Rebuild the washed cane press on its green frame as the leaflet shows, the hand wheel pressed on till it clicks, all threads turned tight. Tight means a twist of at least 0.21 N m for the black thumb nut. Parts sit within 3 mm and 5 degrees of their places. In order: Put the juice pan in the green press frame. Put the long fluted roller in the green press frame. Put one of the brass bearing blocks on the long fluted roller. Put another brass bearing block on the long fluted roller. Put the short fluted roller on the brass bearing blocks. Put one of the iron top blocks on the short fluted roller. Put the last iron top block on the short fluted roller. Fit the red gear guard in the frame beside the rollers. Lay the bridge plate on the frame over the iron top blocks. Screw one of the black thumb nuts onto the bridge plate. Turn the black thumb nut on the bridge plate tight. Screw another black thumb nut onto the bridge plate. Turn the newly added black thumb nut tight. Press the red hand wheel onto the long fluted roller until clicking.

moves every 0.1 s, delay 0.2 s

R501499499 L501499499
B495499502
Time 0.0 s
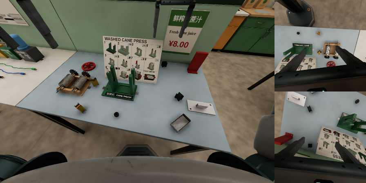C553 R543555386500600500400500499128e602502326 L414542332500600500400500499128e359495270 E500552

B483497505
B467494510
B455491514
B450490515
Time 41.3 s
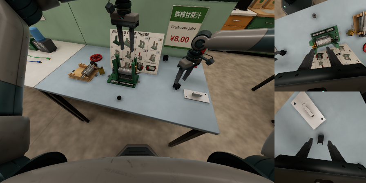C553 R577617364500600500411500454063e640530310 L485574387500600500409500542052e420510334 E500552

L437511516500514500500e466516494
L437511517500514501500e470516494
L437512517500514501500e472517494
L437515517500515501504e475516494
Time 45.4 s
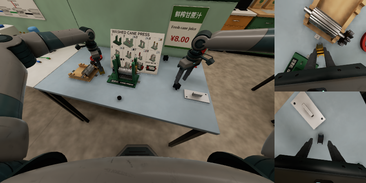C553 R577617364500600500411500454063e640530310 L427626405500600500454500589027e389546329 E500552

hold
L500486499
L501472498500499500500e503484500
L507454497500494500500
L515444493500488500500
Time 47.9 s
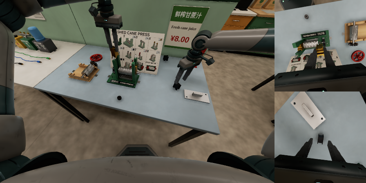C553 R577617364500600500411500454063e640530310 L467577391499600500403499525027e407513330 E500552

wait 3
L498498499
L498498499
hold
hold
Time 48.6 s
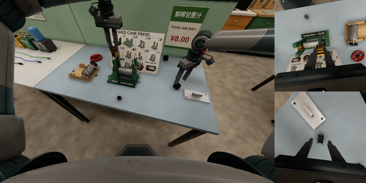C553 R577617364500600500411500454063e640530310 L467577391499600500403499525027e407513330 E500552

hold
L499501499500500499500
L499504500
L499507500
L499507500
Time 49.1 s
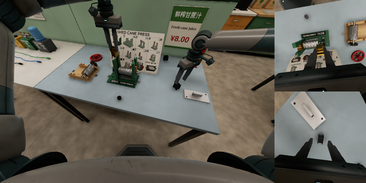C553 R577617364500600500411500454063e640530310 L466578391500600500403500525027e406514330 E500552

L499508499
L499507498
L500504498
hold
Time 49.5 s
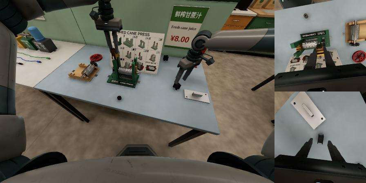C553 R577617364500600500411500454063e640530309 L466581392500600500403500525027e406516331 E500552

hold
L499498499
hold
L499500499
L499510498
L499523498e500512504
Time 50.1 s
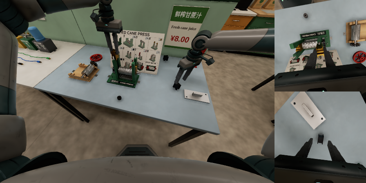C553 R577617364500600500411500454063e640530310 L466582392500600500403500525027e406517331 E500552

L499533498e499516505
L499536499e500519506
L499537499e500519506
L499535499
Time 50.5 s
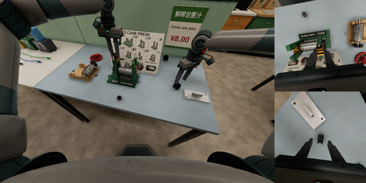C553 R577617364500600500411500454063e640530310 L466590392500600500403500525027e405519332 E500552

L499529498
L499521498
L499512498
hold
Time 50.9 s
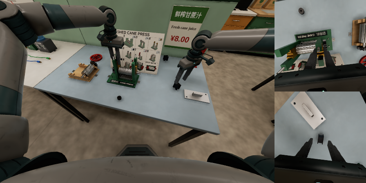C553 R577617364500600500411500454063e640530309 L466603392500600500403500525027e404526333 E500552

hold
hold
L499499499500500500517
hold
hold
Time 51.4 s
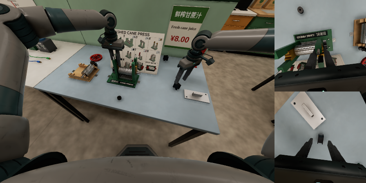C553 R577617364500600500411500454063e640530310 L466605392500600500403500525027e404527334 E500552

hold
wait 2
L500486498
L500473498
L500461499
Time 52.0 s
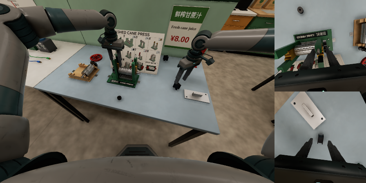C553 R577617364500600500411500454063e640530310 L466605392500600500403500525044e404528334 E500552

L500458499e507480497
L500457499
L497458499500500500508
L484468501
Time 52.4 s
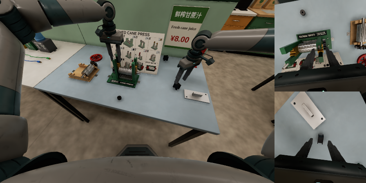C553 R577617364500600500411500454063e640530310 L466594392500600500403500525044e404522333 E500552

L467481504500500500506
L450499507e477504492
L440512509500500500506
L436520509
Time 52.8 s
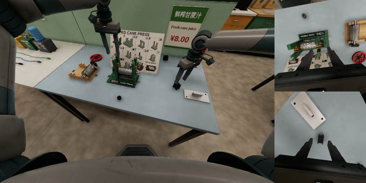C553 R577617364500600500411500454063e640530310 L462583393500600500403500525058e402517330 E500552

L436523509500500501507
L436523509e474518491
L436523510500499501506e477517491
L436522509e479517492
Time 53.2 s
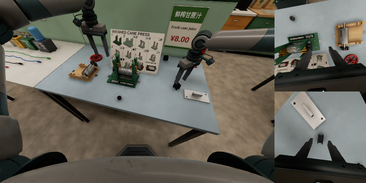C553 R577617364500600500411500454063e641530310 L441588396500600500403500525071e391522326 E500552

L436523509500500500505e481519492
L438525509e484520494
L443527509e488519496
L458529506
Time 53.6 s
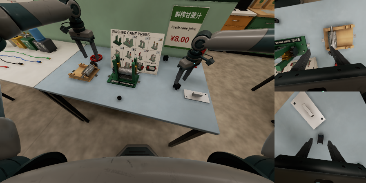C553 R577617364500600500411500454063e641530310 L419597400500600499403500525082e383528322 E500552

L475528503
L489520501
L496509500501500501503
hold
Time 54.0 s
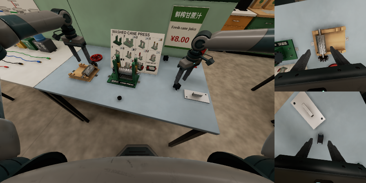C553 R577617364500600500411500454063e641530310 L403607402501600499403501525082e379534320 E500552

hold
hold
hold
hold
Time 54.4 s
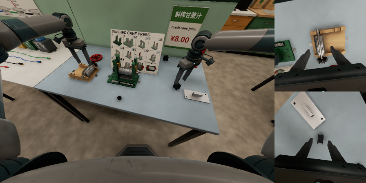C553 R577617364500600500411500454063e641530310 L402610402500600500403500525085e378536320 E500552

hold
hold
L502498498
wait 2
L501499499
hold
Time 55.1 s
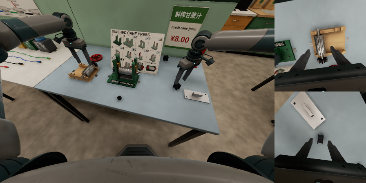C553 R577617364500600500411500454063e641530310 L402609402500600500403500525085e378535320 E500552

hold
L500509500
L500520502
L500528502
L500530501
L500530499
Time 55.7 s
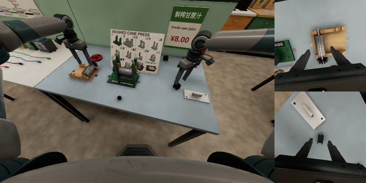C553 R577617364500600500411500454063e641530310 L402612403500600500403500525085e378537321 E500552

L500529499
L500526499e505513505
L500522499e505511505
L500513499e505505504
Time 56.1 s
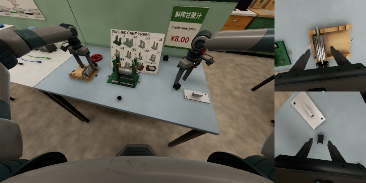C553 R577617364500600500411500454063e641530310 L402623403500600500403500525085e379543322 E500552

Le503504502
hold
L500499498500500500460
L500500498500500500460
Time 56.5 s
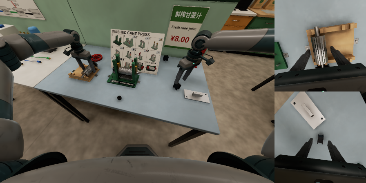C553 R577617364500600500411500454063e641530310 L402629403500600500403500525085e379545322 E500552

L500500499500500500460
L500499499500500500460
L500499499500500500490
L500499499500500500490
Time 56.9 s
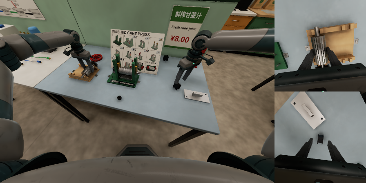C553 R577617364500600500411500454063e641530310 L402629403500600500403500525051e379545323 E500552

L500499499500500500490
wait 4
L500486499
L500472499
L501458499
L502448499501498500500
L503438498501492500500e505473500
L502434499501485500500e507470500
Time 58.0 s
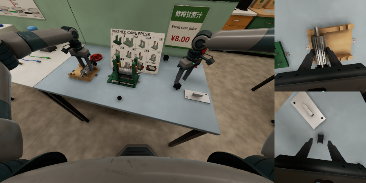C553 R577617363500600500411500454063e641530309 L402624403500600499403500525051e379542321 E500552

L503432499501479500500e509469501
L506435498500477500500e512471502
L513441496500476500500e513474503
L522448494500476500500e514475502
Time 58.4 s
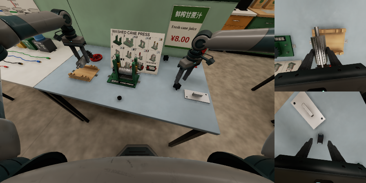C553 R577617363500600500411500454063e641530309 L402604403500600500401500510051e379533320 E500552

L533459492501477500500e515478504
L542467490501477500500e516480505
L549474488500477500500e518483506
L553478487500477500500e521485509
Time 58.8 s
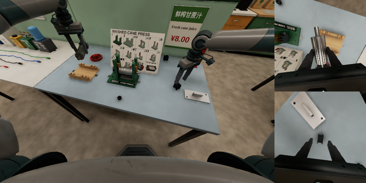C553 R577617363500600500411500454063e641530309 L409587402500600500402500481051e382524320 E500552

L556481487500477500500e524485510
L556482487500477500500e525485510
L557481487500476500500e528484510
L556481486500476500500e529485510
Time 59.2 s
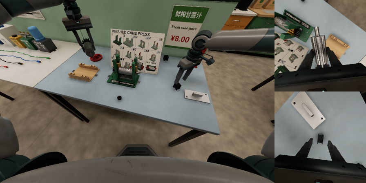C553 R577617363500600500411500454063e641530309 L426581398500600500411500454051e388518322 E500552

L556481486500476500500e531485510
L556481486500477500500e534484510
L556481486500477499500e535484509
L556482486501477500500e536484508
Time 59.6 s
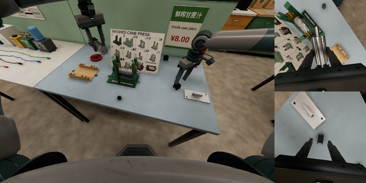C553 R577617363500600500411500454063e641530309 L446576394499600500429499430051e396512324 E500552

L556481487501477500500e538485508
L554484487500477500500e540486508
L547495488500478500500e534492507
L537509490500480500500e526500508
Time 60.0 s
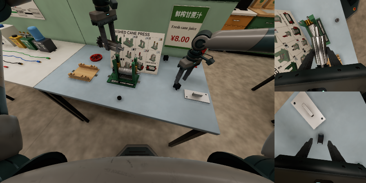C553 R577617363500600500411500454063e641530309 L466572390499600500451500413051e408506327 E500552

L522522493501487500500e515507508
L508525497e506512508
L500517498e500511505
L498506498500500499500e501507504
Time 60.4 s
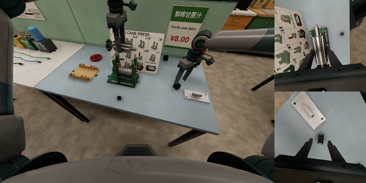C553 R577617363500600500411500454063e640530309 L480575387499600500474500404051e417505330 E500552

Le502503502
hold
hold
hold
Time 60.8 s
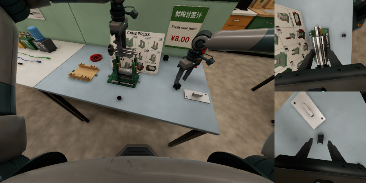C553 R577617363500600500411500454063e641530309 L481581387500600500475500403051e416507330 E500552

hold
L498494498
L497494498
hold
hold
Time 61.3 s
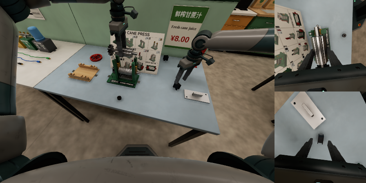C553 R577617363500600500411500454063e640530309 L480581387500600500475500403051e416507330 E500552

hold
hold
L499505499
L499516500
L498529500e501517508
